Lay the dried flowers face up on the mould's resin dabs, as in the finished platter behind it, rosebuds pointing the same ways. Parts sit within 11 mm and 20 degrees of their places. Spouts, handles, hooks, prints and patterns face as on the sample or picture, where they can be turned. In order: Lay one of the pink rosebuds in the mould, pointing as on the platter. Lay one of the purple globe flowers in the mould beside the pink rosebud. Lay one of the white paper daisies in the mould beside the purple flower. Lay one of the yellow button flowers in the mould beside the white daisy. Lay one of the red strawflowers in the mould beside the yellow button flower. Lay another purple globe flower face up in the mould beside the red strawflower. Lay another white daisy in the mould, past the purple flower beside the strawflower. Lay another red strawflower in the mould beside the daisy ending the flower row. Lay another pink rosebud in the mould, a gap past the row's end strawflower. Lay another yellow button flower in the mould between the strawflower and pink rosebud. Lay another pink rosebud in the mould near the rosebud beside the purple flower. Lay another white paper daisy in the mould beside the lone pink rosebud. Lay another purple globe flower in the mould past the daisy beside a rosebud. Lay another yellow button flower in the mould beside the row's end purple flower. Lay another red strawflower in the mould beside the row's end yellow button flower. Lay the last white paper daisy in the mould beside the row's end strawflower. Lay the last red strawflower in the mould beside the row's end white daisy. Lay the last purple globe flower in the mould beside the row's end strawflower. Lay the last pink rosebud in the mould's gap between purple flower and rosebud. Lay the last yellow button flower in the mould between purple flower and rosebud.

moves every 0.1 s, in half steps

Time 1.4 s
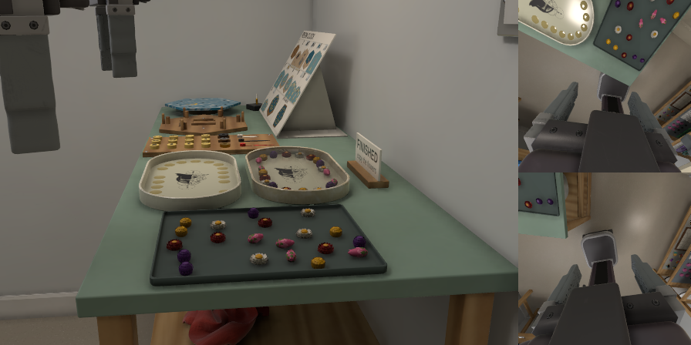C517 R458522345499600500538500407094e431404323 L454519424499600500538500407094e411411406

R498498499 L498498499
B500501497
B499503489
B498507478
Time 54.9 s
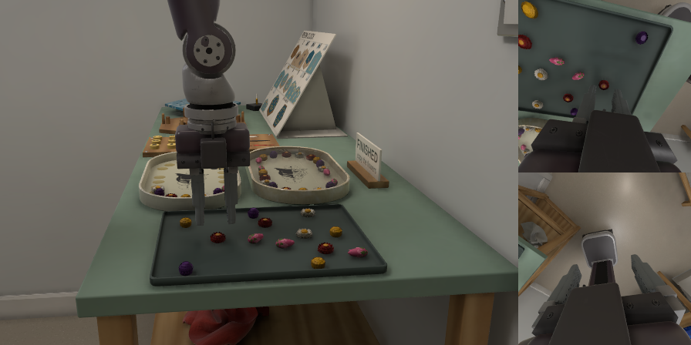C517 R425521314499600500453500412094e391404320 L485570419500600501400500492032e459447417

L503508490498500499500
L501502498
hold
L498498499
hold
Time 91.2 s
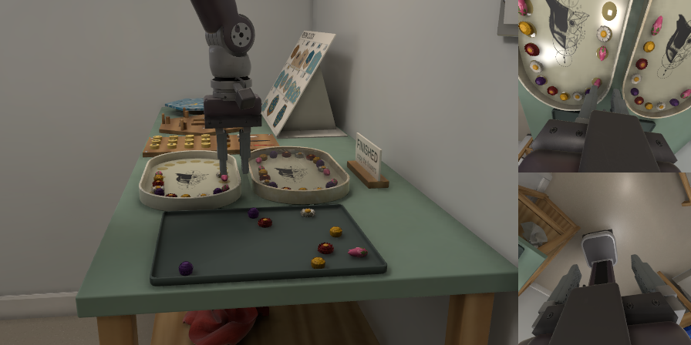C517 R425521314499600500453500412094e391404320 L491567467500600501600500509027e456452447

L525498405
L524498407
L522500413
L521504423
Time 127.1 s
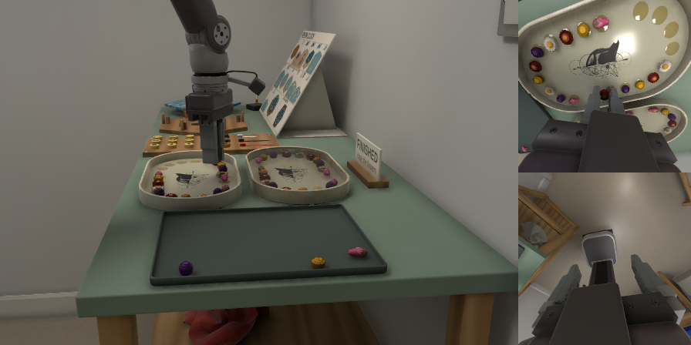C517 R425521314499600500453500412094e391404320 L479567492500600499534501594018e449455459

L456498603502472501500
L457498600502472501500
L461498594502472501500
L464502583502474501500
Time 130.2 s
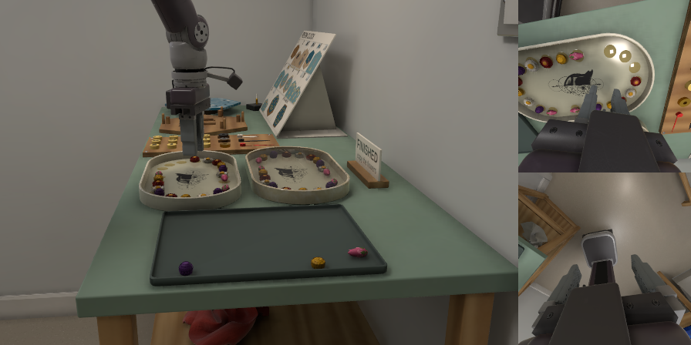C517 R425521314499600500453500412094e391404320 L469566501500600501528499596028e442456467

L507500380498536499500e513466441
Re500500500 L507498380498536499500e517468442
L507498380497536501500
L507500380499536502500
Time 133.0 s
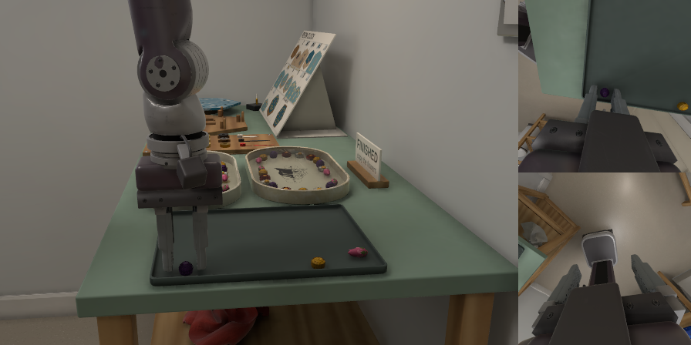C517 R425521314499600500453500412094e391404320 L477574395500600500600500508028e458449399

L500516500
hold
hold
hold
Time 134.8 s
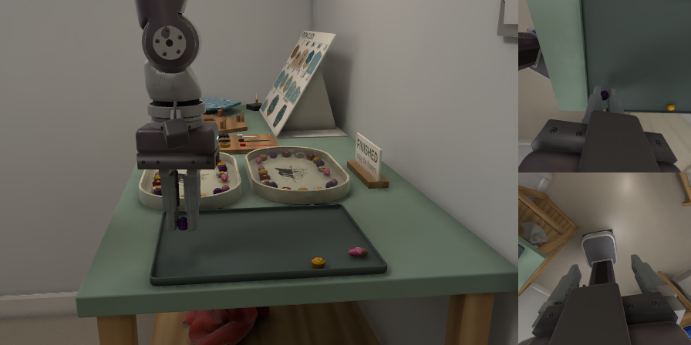C517 R425521314499600500453500412094e391404320 L475567411500600499599500490015e455442411

L482498618503528499500
L480500618502528501500
L480500618502530501500
L480500618502530501500
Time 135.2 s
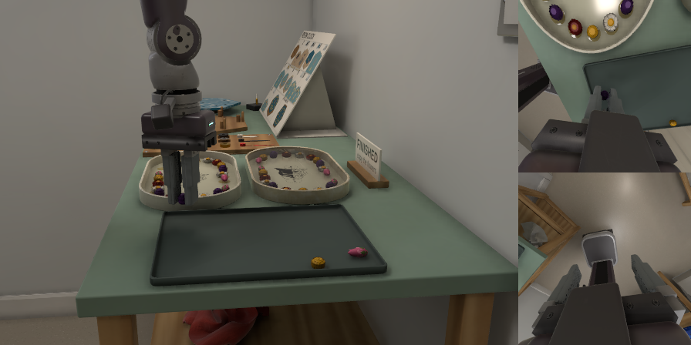C517 R425521314499600500453500412094e391404320 L472567432500600499596500472015e453442429

L482498618504528501500
L482498618504528501500
L480498618504528501500
L480498618502528501500
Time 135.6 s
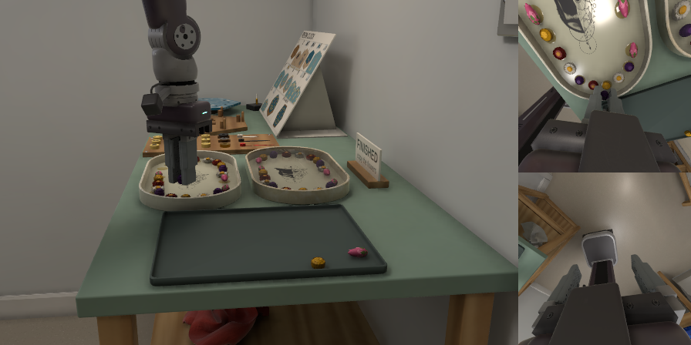C517 R425521314499600500453500412094e391404320 L469567460500600499587500450015e448444445

L481498616502528501500
L481498616502528501500
L480498618504530501500
L483498616504528499500
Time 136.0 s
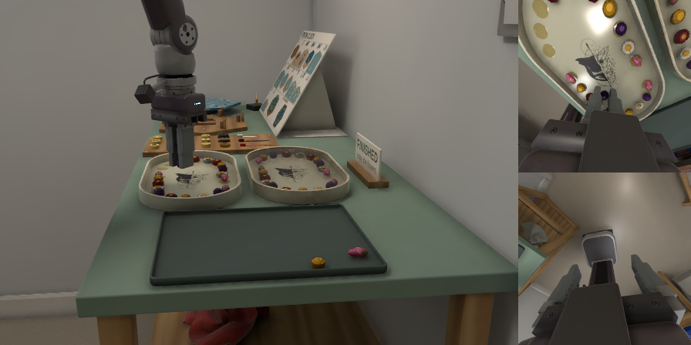C517 R425521314499600500453500412094e391404320 L465567484500600499575499434015e442448458

L482498618503528499500
L482498614502528501500
L484500608502528501500
L485502596502528501500
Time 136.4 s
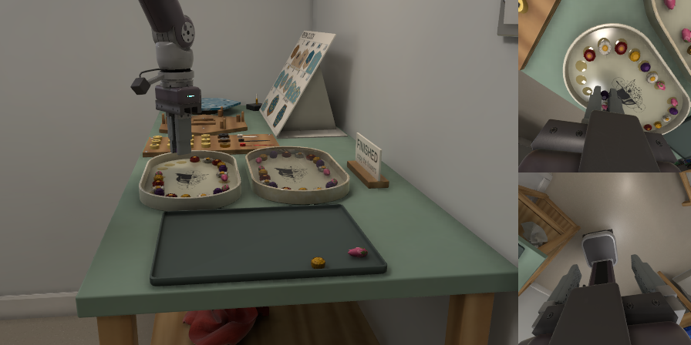C517 R425521314499600500453500412094e391404320 L462567508500600499560499420015e437456470

L487508572504526501500
L493512548504522501500
L496510526502514501500
L499506510
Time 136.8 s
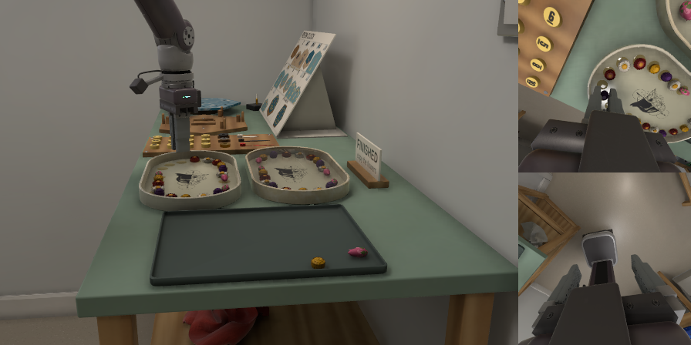C517 R425521314499600500453500412094e391404320 L461569519500600499547500411015e436464475

L499502502503502499500
hold
hold
hold
hold
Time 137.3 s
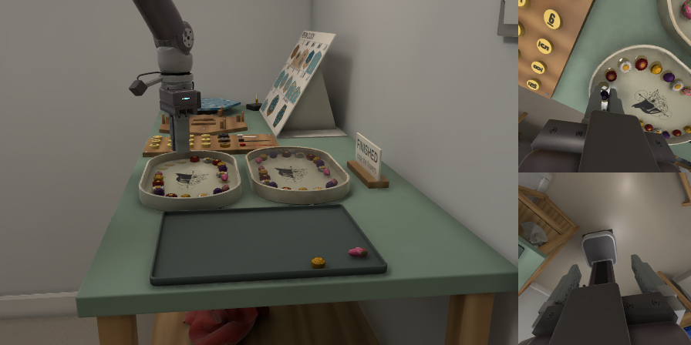C517 R425521314499600500453500412094e391404320 L461569519500600500546500411015e436464475

hold
L501498498
hold
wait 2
L498512499
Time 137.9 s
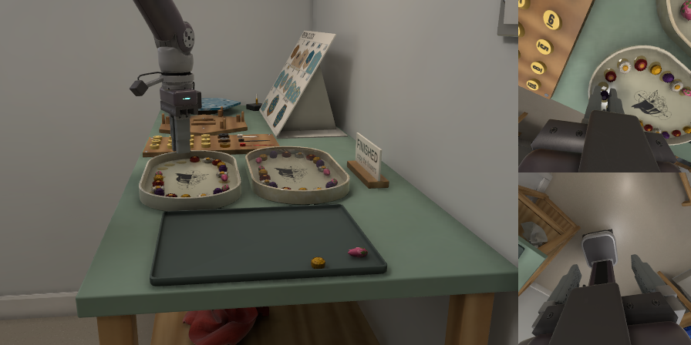C517 R425521314499600500453500412094e391404320 L461569519500600500546500411015e436464475

L498524499
L498526499
L498520499
L498510499
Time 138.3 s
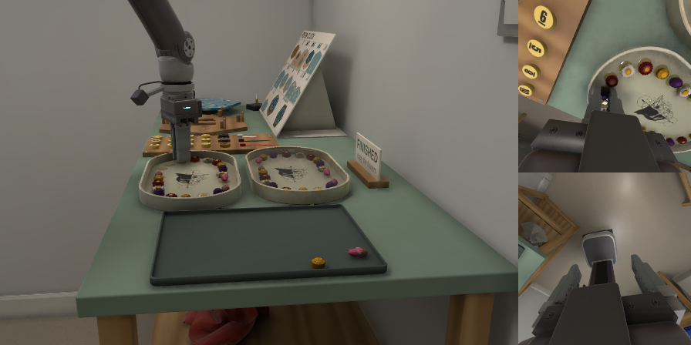C517 R425521314499600500453500412094e391404320 L461575520500600500546500411015e436469475

L499504497500500500506
hold
hold
hold
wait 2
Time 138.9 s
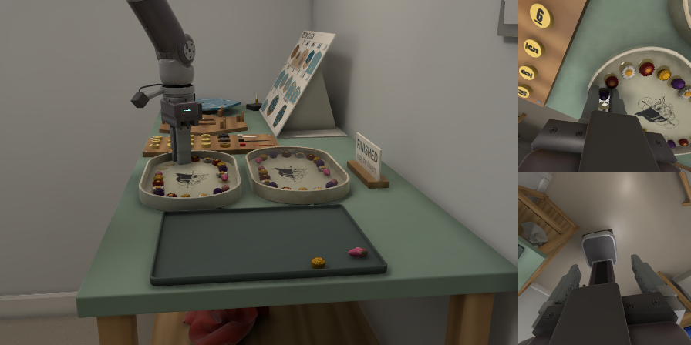C517 R425521314499600500453500412094e391404320 L461575519500600500546500411021e436470475

L499476497
L499458496
L506454487500494500500
L513466473500488500512
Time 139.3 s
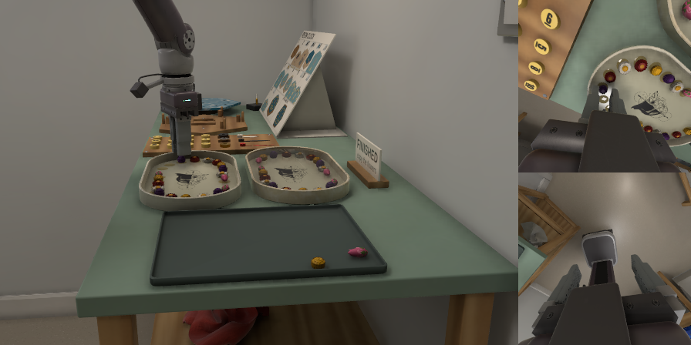C517 R425521314499600500453500412094e391404320 L461569518500600500547500412021e436464474

L528478452500482500500
L541490433498476499500
L551494416498474499500
L556496407500474500500e540480450
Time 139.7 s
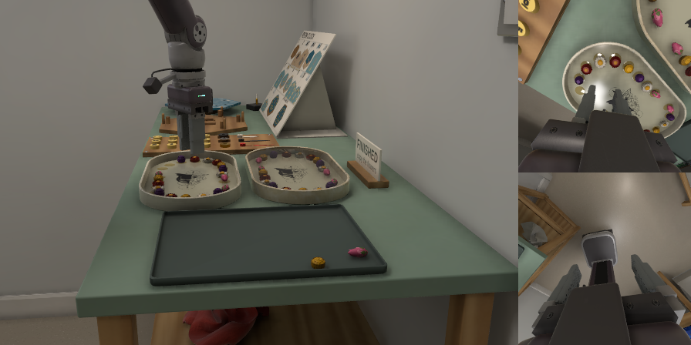C517 R425521314499600500453500412094e391404320 L469567506500600500560500420033e442457468

L559498402500474500500e538484447
L559498402498474499500e538490447
L559498402498474499500
L559498402498474499500
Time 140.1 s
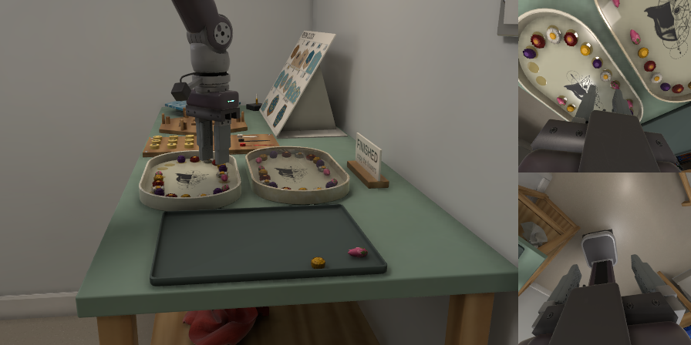C517 R425521314499600500453500412094e391404320 L482566485499600501574501433033e450454456

L559498402499474497500
L559498402499474497500
L558498401498474499500
L558498401498474499500
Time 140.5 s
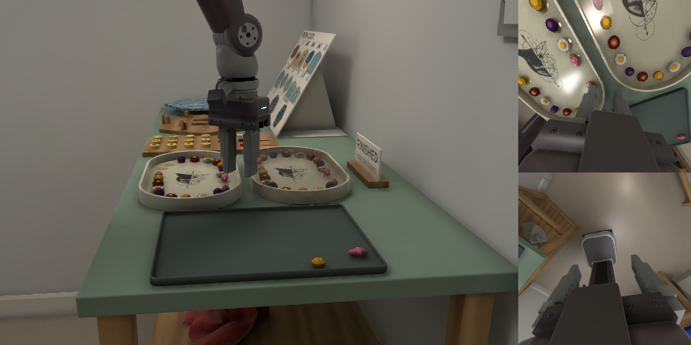C517 R425521314499600500453500412094e391404320 L494566465499600501586501449033e458453444

L559498402498474499500
L559498402499474497500
L561498402499474497500
L559498402498474499500
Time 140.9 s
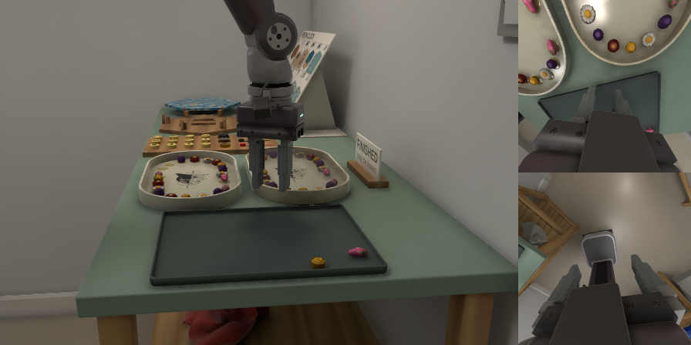C517 R425521314499600500453500412094e391404320 L507566445499600501594501466033e465455431

L559498402498474499500
L558498399499474497500
L559498402499474497500
L559498404498474499500
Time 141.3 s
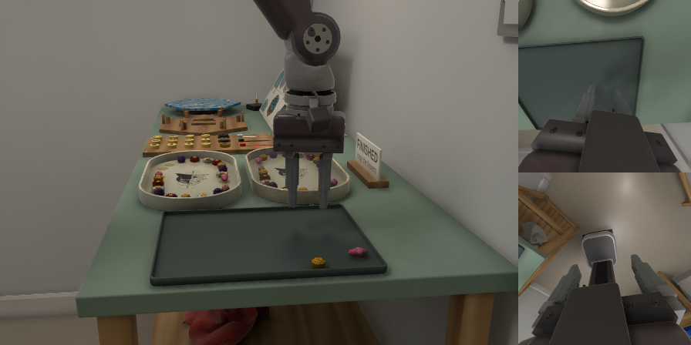C517 R425521314499600500453500412094e391404320 L520566424499600501599501485033e471459418

L554500410498474499500
L549504419499476497500
L537514438499478497500
L524522457499480497500
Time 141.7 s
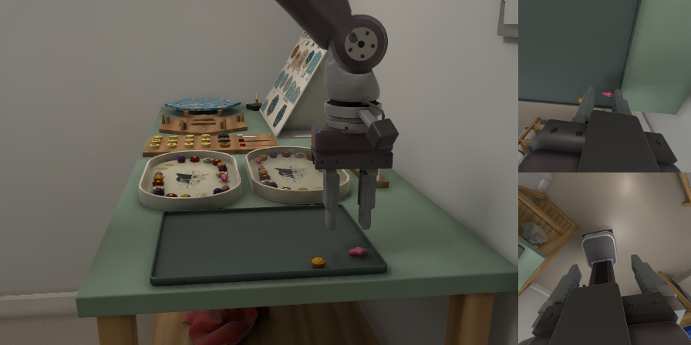C517 R425521314499600500453500412094e391404320 L530568408499600501600501502033e475468409

L511518478499486497500
L505508491
hold
L498498499
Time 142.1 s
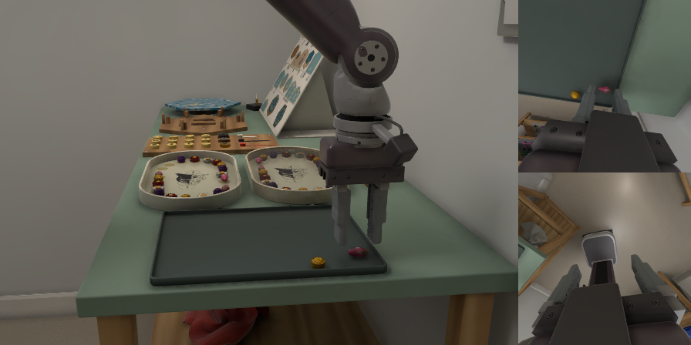C517 R425521314499600500453500412094e391404320 L532571405500600500600500509033e475472407

hold
hold
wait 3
L496496501
hold
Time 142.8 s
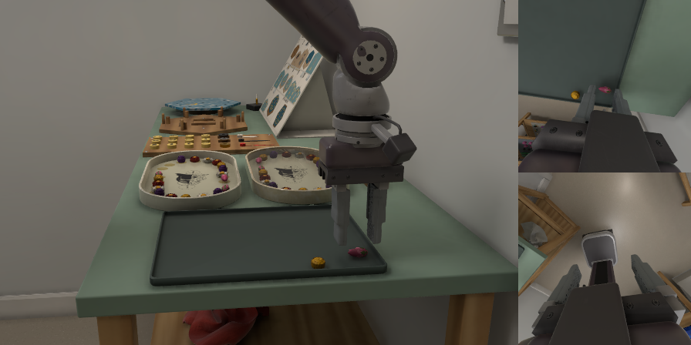C517 R425521314499600500453500412094e391404320 L531571405500600500600500509033e475472407

hold
hold
L498508499
L498516499500498500500
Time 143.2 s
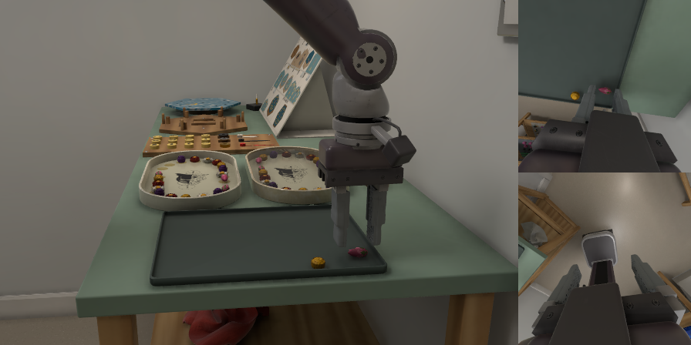C517 R425521314499600500453500412094e391404320 L531572405500600500600500509033e475473407

L498514499
L498508499
L494502498
L488498498
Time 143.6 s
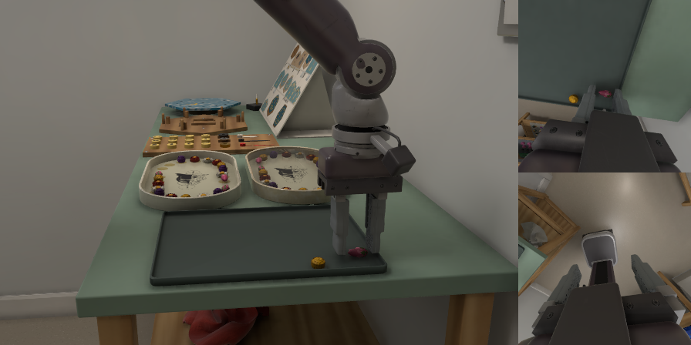C517 R425521314499600500453500412094e391404320 L531574405500600500600500509033e476475407

L482496498
L482496498
L482498496
hold
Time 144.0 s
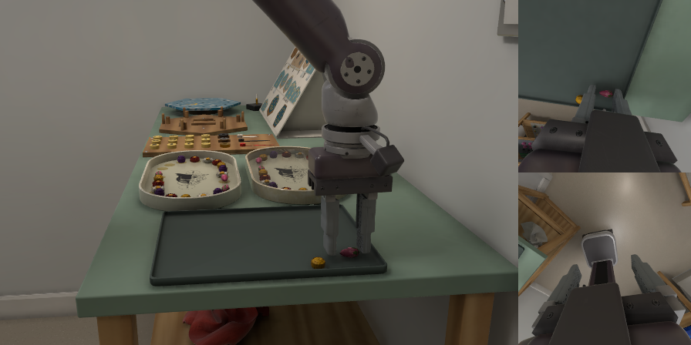C517 R425521314499600500453500412094e391404320 L528574405500600500600500509033e475472407

L498498499
L506498502
L506498502
hold
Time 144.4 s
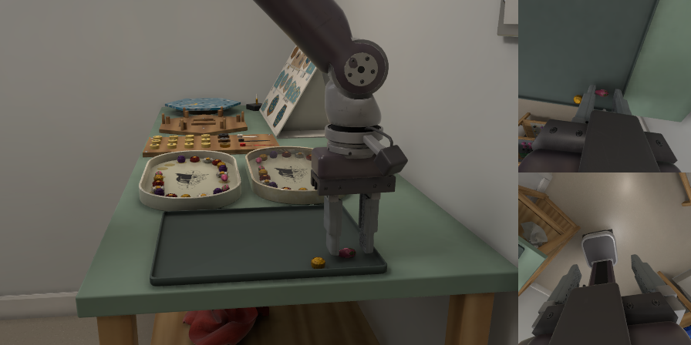C517 R425521314499600500453500412094e391404320 L529574405500600500600500509033e475473407

L498498499
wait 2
L498488499
L498480499
L498480499
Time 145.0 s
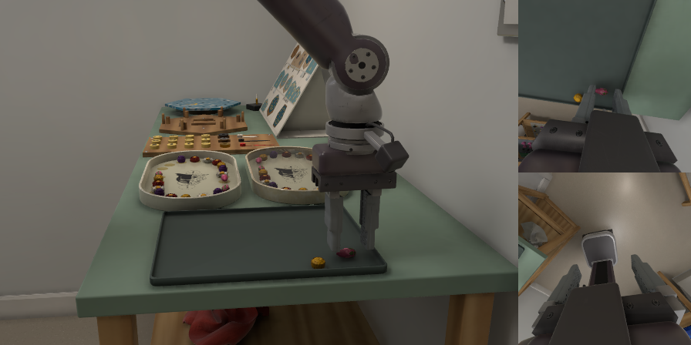C517 R425521314499600500453500412094e391404320 L529573405500600500600500509033e475471407

L496486499
L496492499
hold
hold
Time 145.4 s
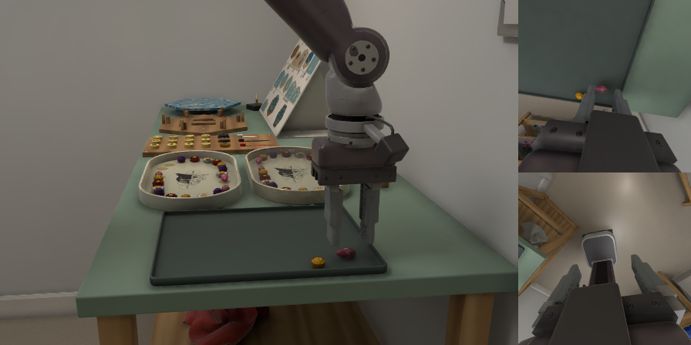C517 R425521314499600500453500412094e391404320 L529571405500600500600500509033e475470407

L492500498
L487502496
L489512496
L494520498500498500500
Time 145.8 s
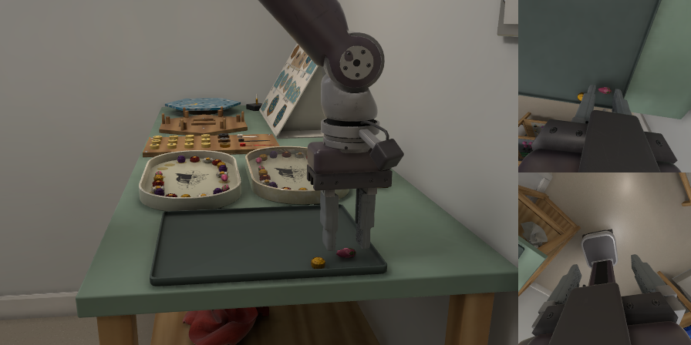C517 R425521314499600500453500412094e391404320 L528573404500600500600500509033e474470407

L496520501
L497512501
L500504500
L498500499
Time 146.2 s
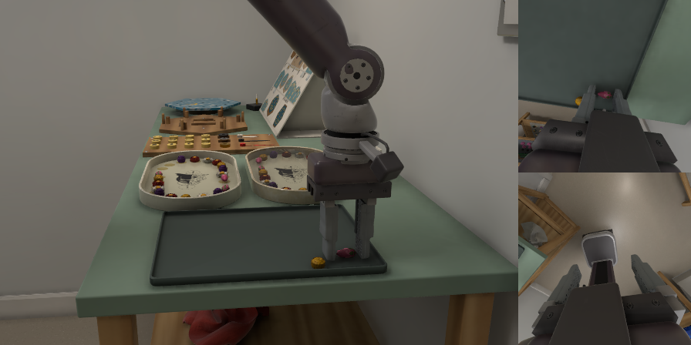C517 R425521314499600500453500412094e391404320 L528576404500600500599500510033e475473407

hold
L496498499500500500488
hold
hold
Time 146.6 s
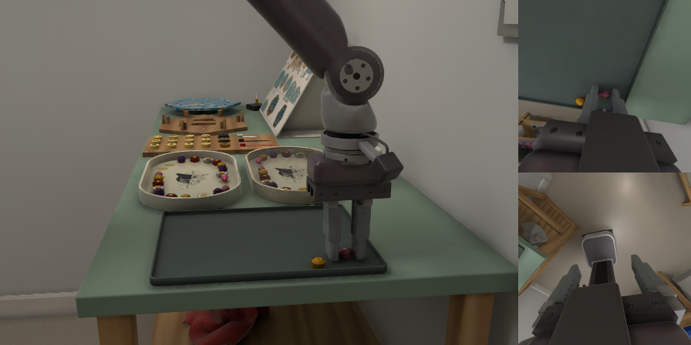C517 R425521314499600500453500412094e391404320 L528576404500600500599500510024e475473407

hold
hold
hold
L498480499
L496464501
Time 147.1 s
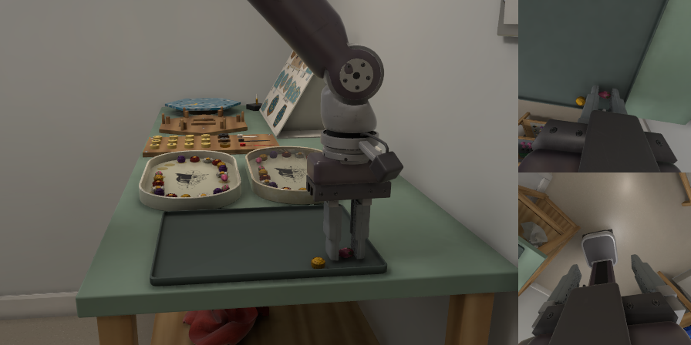C517 R425521314499600500453500412094e391404320 L528575404500600500599500510023e475472407

L490456511500494500500
L480460523500486500500
L465472541500480500500
L454484558500474500500
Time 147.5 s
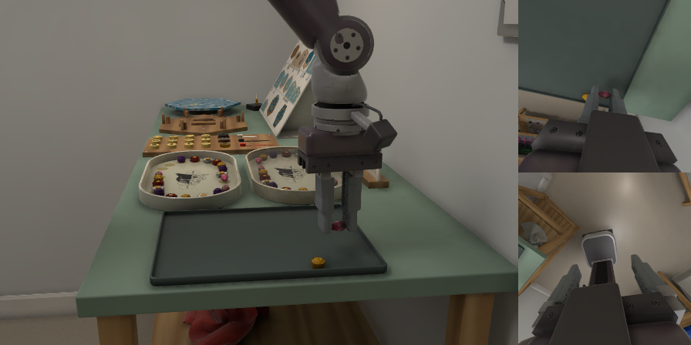C517 R425521314499600500453500412094e391404320 L524567409500600500598500519023e473462410

L444492576500470500500
L439496583500470500500
L434498586500470500500
L433498588501470503500
